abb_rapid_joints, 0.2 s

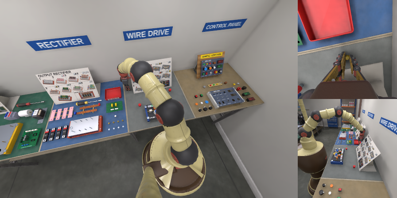R joints -20 44 25 61 0 50 -60, 715 247 870, 0 0 -100, 98 -18 0, 13. Torso joints 254. Base. Camera 47 180 1729, 49 -12 -86, -23 -97 0
MoveAbsJ [-19.8,44.1,25.2,60.8,-0.1,49.8,-59.7], vmax, fine, tool0;
g_MoveTo 13.0;
Set_torso [254.2];
Set_base [0.0,0.0,0.0];

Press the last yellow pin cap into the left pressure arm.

g_MoveTo 6.5;
Set_base [0.1,0.0,0.0];
